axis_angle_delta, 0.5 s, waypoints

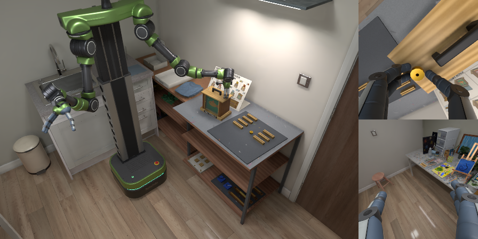R 473 -558 498, 71 -50 -50, -57 -82 0, 126, tips 0 -75 146, 12 74 147, -12 74 147. L 503 641 209, 1 -1 -100, -77 64 -1, 28, tips 0 23 145, 12 -23 147, -12 -22 147. Base. Camera 1652 -628 1331, -64 45 -63, 60 80 -4

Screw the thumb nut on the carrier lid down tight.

right position: 0.0 0.1 0.0; rotation: 0.98 -0.15 -0.09 0.1; index: 0.0 0.0 0.0; middle: 0.0 0.0 0.0
left position: 0.0 0.1 0.1; rotation: 0.03 0.07 1.00 9.1; gripper: 2.9; thumb: 0.0 0.1 0.0; index: 0.0 0.0 0.0; middle: 0.0 0.0 0.0
base: 0.0 0.0 0.0
